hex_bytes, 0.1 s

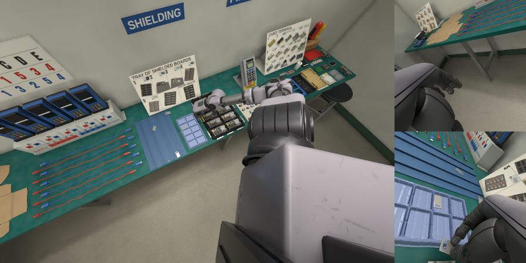R 8 850 497, 0 100 0, -100 0 4, 0, tips 14 38 124, 21 53 125, 5 45 64, -12 42 57, -27 39 53. L -222 706 -375, 0 100 0, 97 0 -24, 96, tips 15 12 123, 26 -105 124, 5 -106 125, -16 -106 122, -40 -102 103. Base. Head -76 66. Camera 900, 0 91 41, 100 0 0

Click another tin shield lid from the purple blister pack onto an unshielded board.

7D57F47FE80380587CFFF800800800800800800800800800800800800800800800800800800800800800000800800800800800800800800800800800800800800800800800800800800
